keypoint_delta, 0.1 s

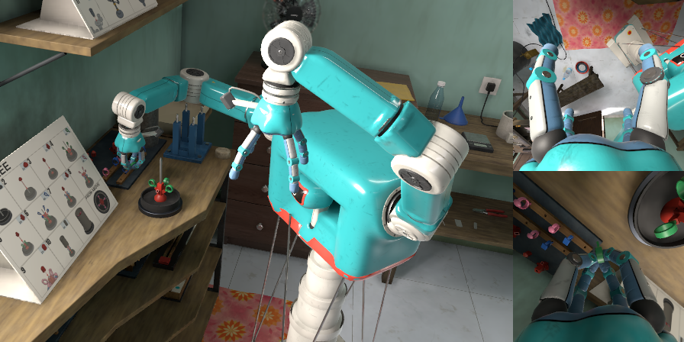R -303 761 1307, -5 97 22, -30 19 -93, 1, tips 0 -6 122, 10 0 123, 0 8 124, -7 0 123. L 69 419 759, 0 100 0, -52 0 86, 126, tips 0 73 123, 73 0 123, 0 -73 123, -73 0 123. Base. Camera 1679, 5 49 87, 99 -10 0

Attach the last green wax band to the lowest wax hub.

R508502440517496506526497514t500505497i492500496m500490495r508500496 L500500500 B500500500
